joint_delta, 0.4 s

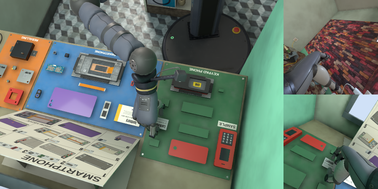R joints 59 56 -58 101 49 -69 65, 614 -289 20, 8 22 -97, 95 -32 0, 19, tips 17 23 106, 17 70 107, 7 44 74, -10 40 66, -21 39 59. L joints 15 14 9 139 1 -51 85, 537 280 286, 89 -45 5, -41 -84 -36, 96, tips 15 12 123, 21 -106 124, 4 -106 125, -13 -107 122, -28 -104 102. Torso joints 612. Camera 822 -257 804, -36 -10 -93, 5 99 -13

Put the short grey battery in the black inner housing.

R495499499499496505503501t500500500i500500500m500500500r500500500l500500500
